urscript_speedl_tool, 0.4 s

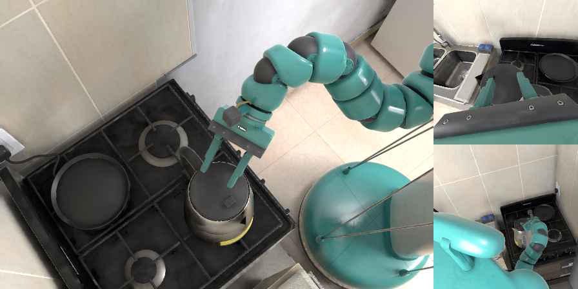R 7 820 234, -44 59 -68, -86 -5 51, 48. Camera 1113, 0 94 34, 100 0 0

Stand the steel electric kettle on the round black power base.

speedl(in_tool([-0.116, 0.097, -0.071, -0.43, 0.34, 0.36]), a=5)
rq_move(144)
